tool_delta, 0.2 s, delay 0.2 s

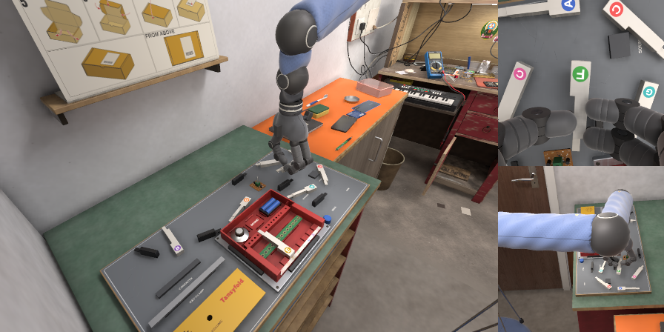R 97 460 599, 1 100 -1, 57 -1 -82, 6, tips 0 -16 159, 15 13 160, -15 13 160. Camera 524, -3 60 80, 100 4 0

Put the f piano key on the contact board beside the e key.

R422572490497499569494t500502498i500499499m500498499
